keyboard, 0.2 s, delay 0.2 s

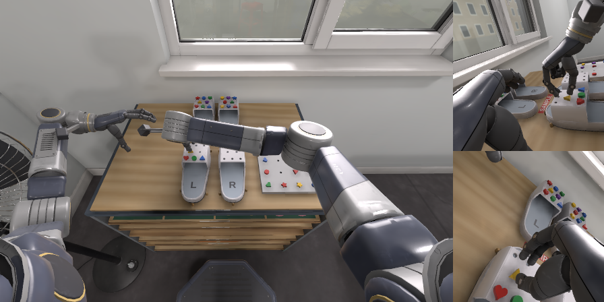R -133 513 427, 0 100 1, -1 -1 100, 19, tips 15 30 124, 24 64 126, 6 64 126, -10 41 66, -22 39 59. L -297 466 433, 65 76 -8, -67 53 -52, 96, tips 15 23 117, 21 -116 118, 4 -117 119, -12 -117 115, -28 -114 95. Base. Head 0 52. Camera 622, 0 79 61, 100 0 0

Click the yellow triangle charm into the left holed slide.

R> f11 s1 L> r1 s1 x1
